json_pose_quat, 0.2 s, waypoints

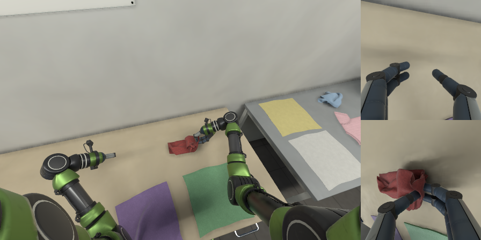R 566 -107 820, -5 43 -90, 11 -89 -43, 0, tips 0 -7 142, 12 9 145, -12 8 144. L 419 371 900, 46 0 -89, 23 -97 12, 45, tips 0 32 146, 12 -31 147, -12 -31 146. Base. Head 0 52. Camera 109 0 1598, 62 0 -78, 0 -100 0
{"right": {"position": [0.566, -0.107, 0.820], "rotation": [0.223, -0.973, -0.058, 0.013], "gripper": 0.000, "thumb": [0.000, -0.007, 0.142], "index": [0.012, 0.009, 0.145], "middle": [-0.012, 0.008, 0.144]}, "left": {"position": [0.419, 0.371, 0.900], "rotation": [0.031, 0.964, 0.124, 0.233], "gripper": 0.045, "thumb": [0.000, 0.032, 0.146], "index": [0.012, -0.031, 0.147], "middle": [-0.012, -0.031, 0.146]}, "base": [0.000, 0.000, 0.000], "head": [0.001, 0.900]}

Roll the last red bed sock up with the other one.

{"right": {"position": [0.564, -0.095, 0.833], "rotation": [0.134, -0.989, -0.063, 0.010], "thumb": [0.000, 0.013, 0.130], "index": [0.012, -0.010, 0.136], "middle": [-0.012, -0.010, 0.135]}, "left": {"thumb": [0.000, 0.031, 0.146], "index": [0.012, -0.030, 0.147], "middle": [-0.012, -0.030, 0.146]}, "head": [0.004, 0.901]}
